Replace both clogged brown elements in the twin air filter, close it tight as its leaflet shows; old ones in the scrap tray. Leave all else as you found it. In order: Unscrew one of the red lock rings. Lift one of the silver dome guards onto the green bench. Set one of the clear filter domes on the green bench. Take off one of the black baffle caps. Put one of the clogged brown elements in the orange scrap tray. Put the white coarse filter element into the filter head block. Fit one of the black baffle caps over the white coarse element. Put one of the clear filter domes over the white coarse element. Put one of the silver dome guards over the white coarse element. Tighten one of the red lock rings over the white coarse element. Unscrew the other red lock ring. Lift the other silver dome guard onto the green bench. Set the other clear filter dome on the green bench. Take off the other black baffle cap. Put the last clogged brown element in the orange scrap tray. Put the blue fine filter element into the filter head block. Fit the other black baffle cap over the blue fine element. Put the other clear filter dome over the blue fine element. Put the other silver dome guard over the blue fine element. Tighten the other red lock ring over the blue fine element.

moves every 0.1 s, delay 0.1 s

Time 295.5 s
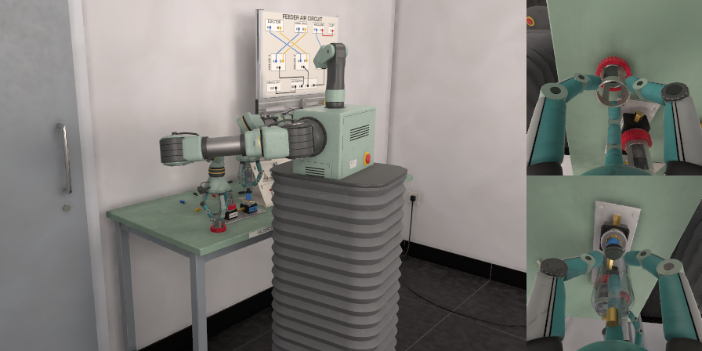C514 R482627742500600500543500410032t500475646i520512647m480512646e535572788 L455645692500600500400500507035t500524645i523486646m477487646e431572628

Lm533518478
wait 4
R502499500 L501498500
hold
hold
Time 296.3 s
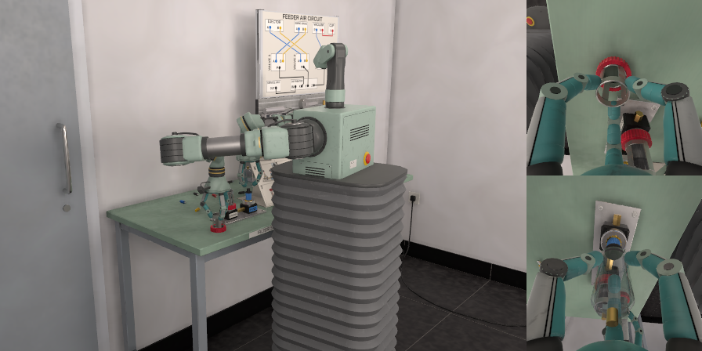C514 R482627742500600500543500410032t500475646i520512647m480512646e535572788 L455645692500600500400500507035t500524645i523486646m477487646e431572628

hold
hold
R501503500
R501508500
R501514500
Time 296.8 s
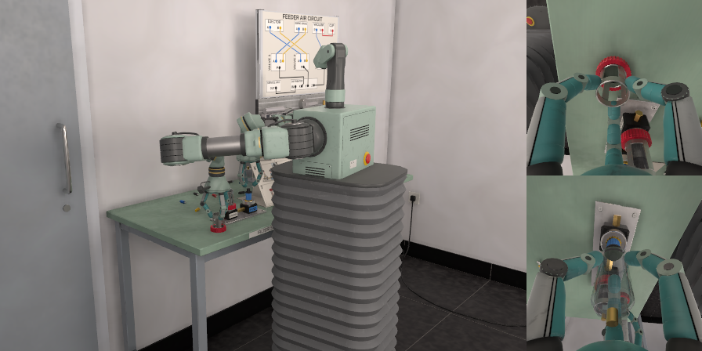C514 R482628742500600500543500410032t500475646i520512647m480512646e535573788 L455645692500600500400500507035t500524645i523486646m477487646e431572628

R501518500
R501520500
R501521500
R501520499
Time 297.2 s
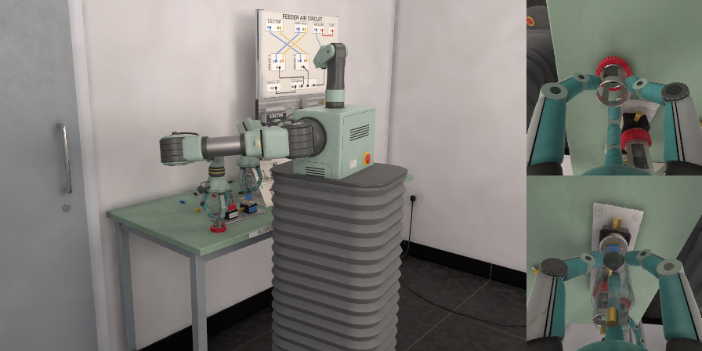C514 R482634742500600500543500410032t500475646i520512647m480512646e536578788 L455645693500600500400500507035t500524645i523486646m477487646e431572628

R501518499
R501515499
R501511500
R501507500
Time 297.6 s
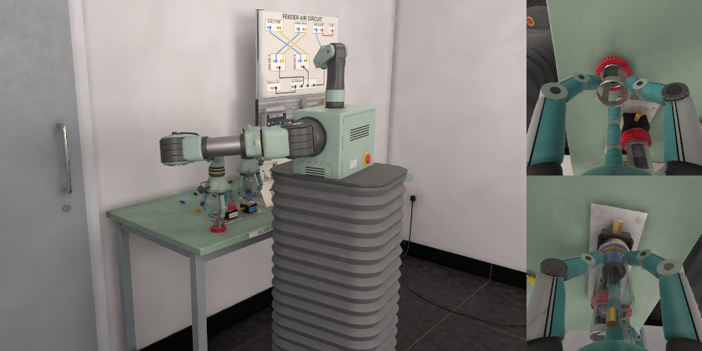C514 R482639742500600500543500410032t500475646i520512647m480512646e536582787 L455645692500600500400500507035t500524645i523486646m477487646e431572628

R500502500
R499500499
R500500497
R501500497
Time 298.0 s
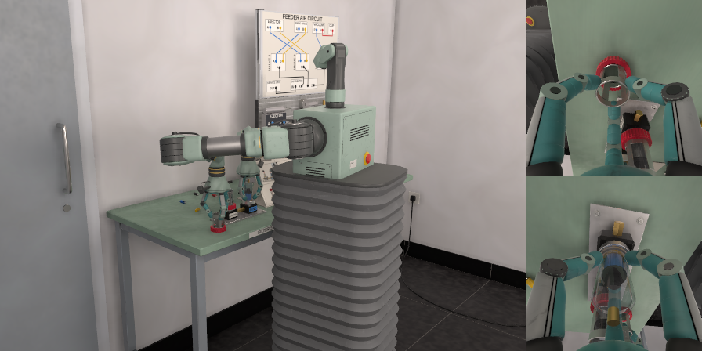C514 R482641742500600500543500410032t500475646i521512647m480512646e536583787 L455645692500600500400500507035t500524645i523486646m477487646e431572628

R503500497t500511496i486492494m512493495
R504500499t500513495i484491493m513492494
R504500501t500514494i483490492m515491493
R503500502
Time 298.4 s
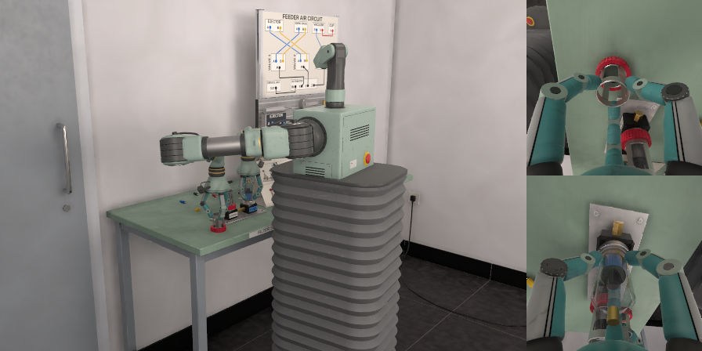C514 R483641742500600500543500410031t500475646i520511647m480511646e537584787 L455645693500600500400500507035t500524645i523486646m477487646e431572628

R501500503
R499499501t500512495i486491493m514492493
R498499500t500510496i489493495m511494495
R499500499i488492494m512493495
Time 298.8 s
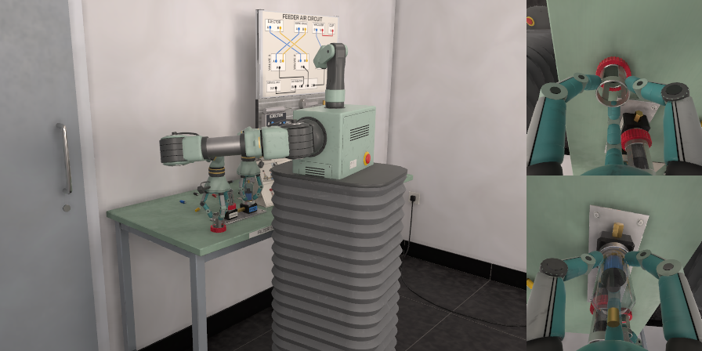C514 R482641742500600500543500410031t500476646i520512647m480512646e537584787 L455645692500600500400500507035t500524645i523486646m477487646e431572628

R501501498i489492495m511494495 L501499500
hold
Ri487491494m512493495 Lt500475487i468520478m533518478
R501500499i488492494m511493495
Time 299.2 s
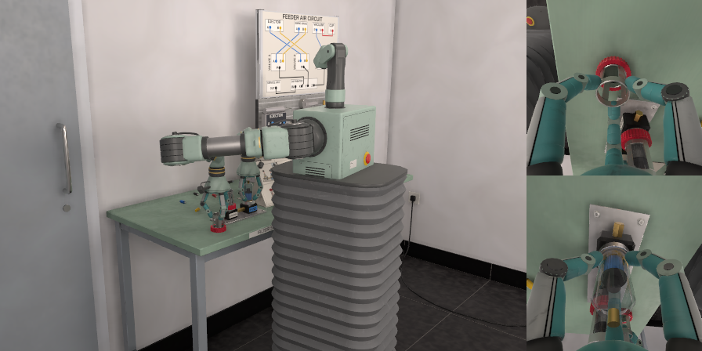C514 R482642742500600500543500410031t500475646i520512647m480512646e536584787 L455645693500600500400500507035t500524645i523487646m478487646e431572628

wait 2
Rt500505498i494496498m506497498
Rt500501500i500500501m501500500
Rt500499500i501501500m499501500
Rt500497500i502501500m498501500
Rt500496500i503502500m497502500
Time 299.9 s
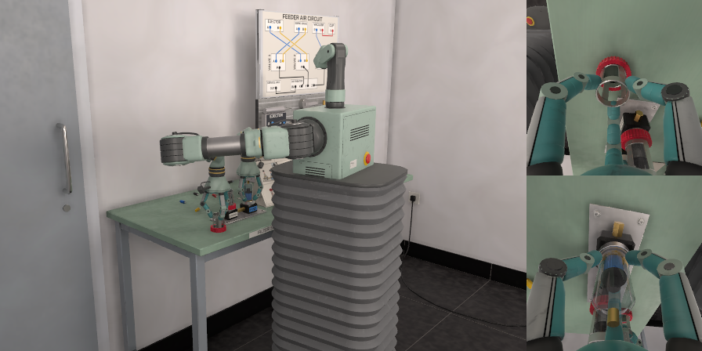C514 R482642742500600500543500410035t500473647i522512647m478513647e536584787 L455645693500600500400500507035t500524645i523487646m478486646e431572628

Rt500494500i507504500m495503500
Rt500497500i507504500
hold
Ri501501500m498501500
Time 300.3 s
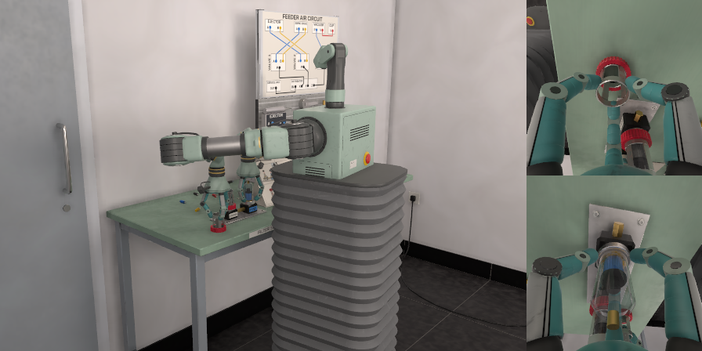C514 R482642742500600500543500410047t500469647i528516647m474516647e536584787 L455645693500600500400500507035t500524645i523487646m478486646e431572628

Rm499500500
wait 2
L501495499
L501487499
R501495499t500497500i502501500m497502500 L501474500
R501488499 L501459500
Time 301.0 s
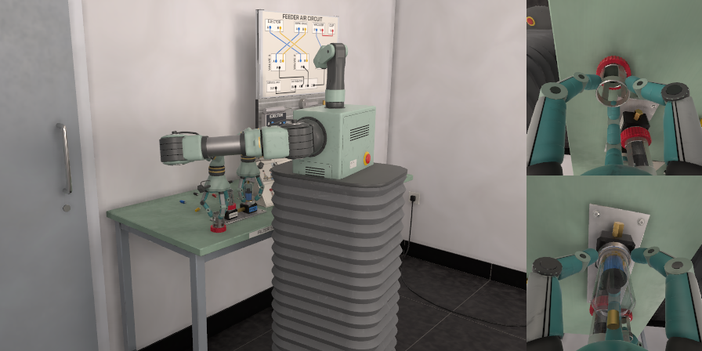C514 R482642742500600500543500410048t500468647i528516647m472516647e536584787 L455642692500600500400500507035t500524645i523487646m478486646e431570628

R502476500 L501445500
R502464500 L502436499t500475488i467518478
R501453500e495467503 L503430501
R501446499 L504429503
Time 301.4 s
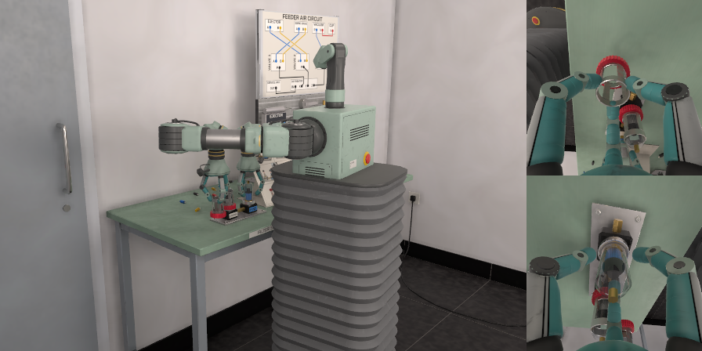C514 R482633742500600500543500410053t500466647i530517647m470518647e536577788 L455624693500600500400500507035t500524645i524488645m479486645e431559627

R506447504 L509434514i466517478m531520479
R517453512 L517445529
R530466523 L525460544
R543481532 L531475556
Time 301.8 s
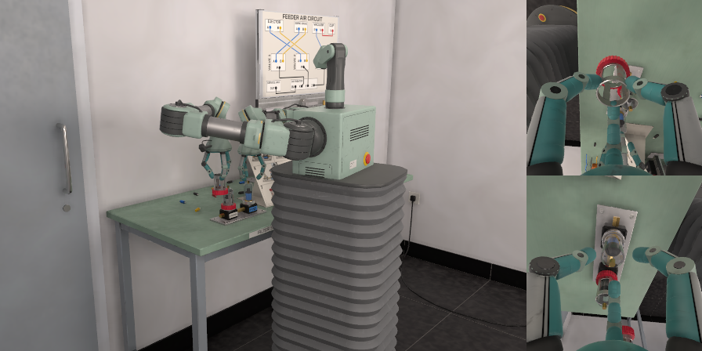C514 R486617745500600500543501410053t500466647i530517647m470518647e539565791 L459605700500600500400500507035t500524646i523487645m478487645e433547635

R551492539 L534486562
R555498542 L536492565
R556500542e568507522 L536494564
R556500542e569509517 L536494563
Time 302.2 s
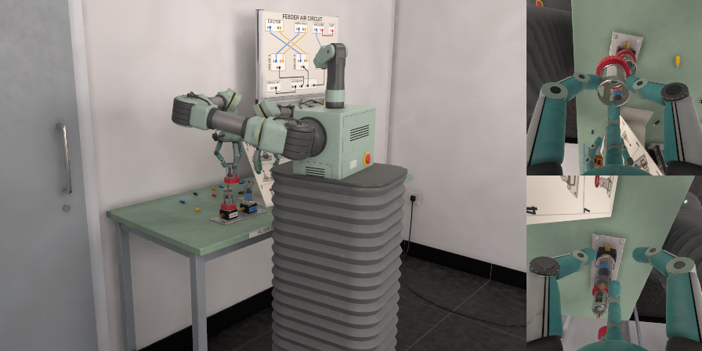C514 R502616758499600500543500410053t500466647i530517647m470518647e559564799 L470602720500600499400500507035t500524646i523487645m478487645e440544657

R554500540 L534497560
R551499538 L531502556
R543499531 L525509544
R533499524 L516515528
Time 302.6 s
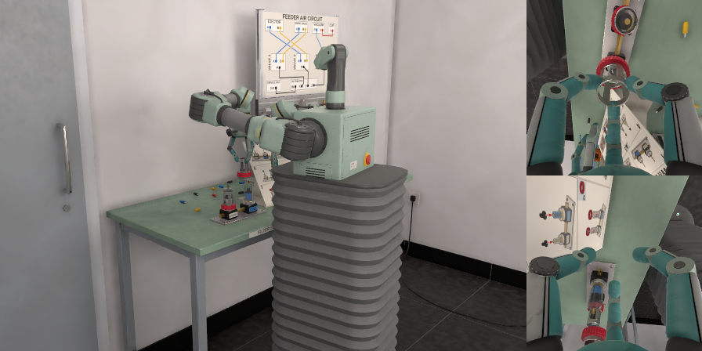C514 R517616769499600500543500410053t500466647i530517647m470518647e576566802 L479602737500600499400500507035t500524646i523487645m478487645e448544671

R521499515 L508515513
R511499507 L502510503
hold
hold
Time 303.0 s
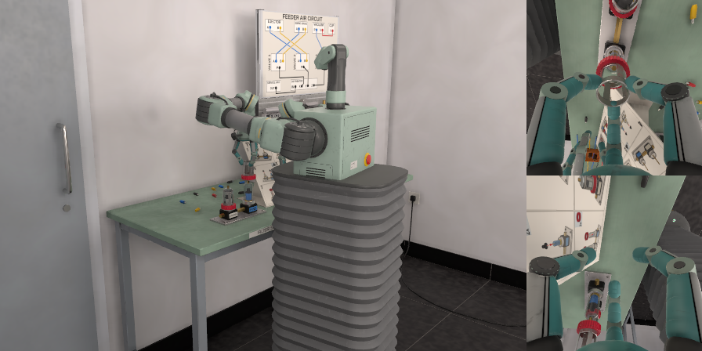C514 R524616775500600500543500410053t500466647i530517647m470518647e588566802 L482606742500600500400500507035t500524646i523487645m478487645e453547678

hold
L501499499
L501500499
L500505499
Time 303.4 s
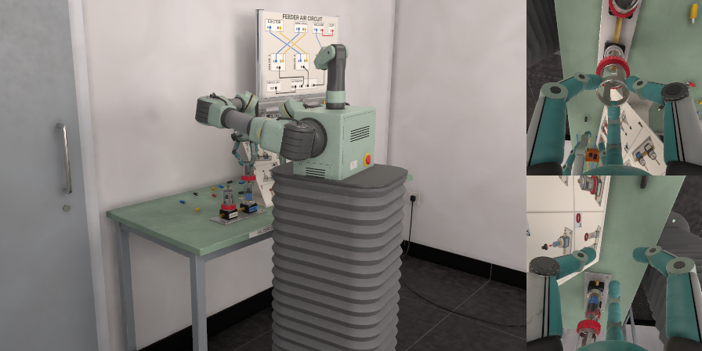C514 R525616775500600500543500410053t500466647i530517647m470518647e588566802 L482606743500600500400500507035t500524646i523487645m478487645e453547678

L500511498t500475487i466516478m531520479
L500516498
L500518498
L500518498
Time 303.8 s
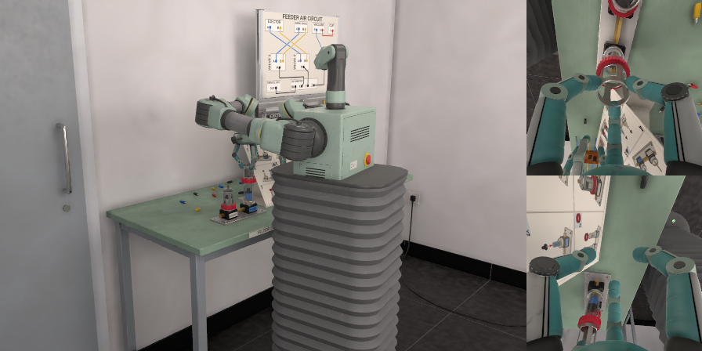C514 R524616775500600500543500410053t500466647i530517647m470518647e588566802 L482611743500600500400500507035t500524646i522486645m477488645e452550679

L500518498
L500519498i468518479m533518479
L500522498
L501526498
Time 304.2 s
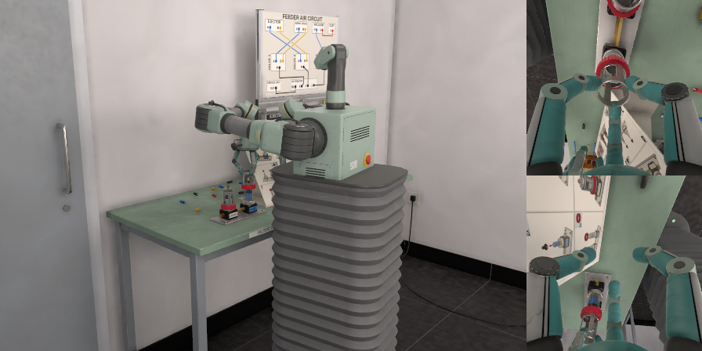C514 R524616775500600500543500410053t500466647i530517647m470518647e588566802 L482618743500600500400500507035t500524646i522487645m477487645e452555679

L501528499
L501527499
L501523499
L501518498
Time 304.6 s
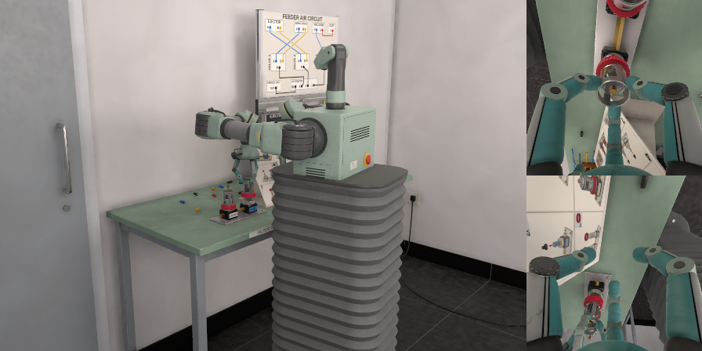C514 R524616775500600500543500410053t500466647i530517647m470518647e588566802 L482627743500600500400500507035t500524646i522487645m477487645e452561679

L500514498
L500509498
hold
hold
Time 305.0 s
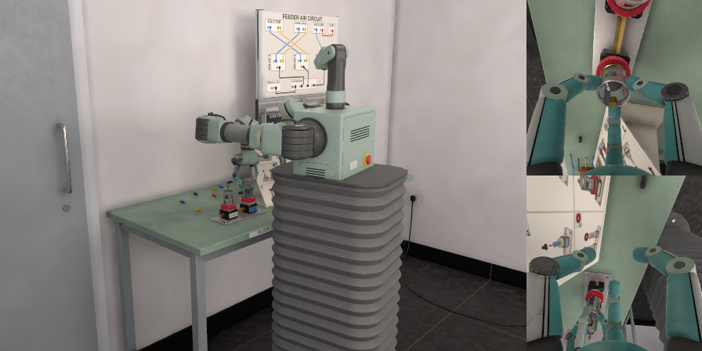C514 R524616775500600500543500410053t500466647i530517647m470518647e588566802 L482630743500600500400500507035t500524646i522487645m477487645e452563679

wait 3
L500499498
hold
hold
L500499498t500487495i483510492m518510492
Lt500501500i499500500m501500500
Lt500501500i501499500m499499500
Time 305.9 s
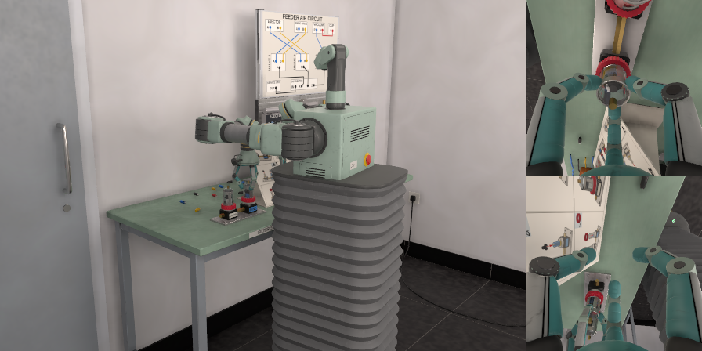C514 R524616775500600500543500410053t500466647i530517647m470518647e588566802 L482631742500600500400500507037t500525646i523486646m477487646e451564679

Lt500502500i502499500m498499500
Lt500503500i502498500m497499500
Lt500508500i506497500m494497500
Lt500508500i506496500m494497500
Li504498500m496497500
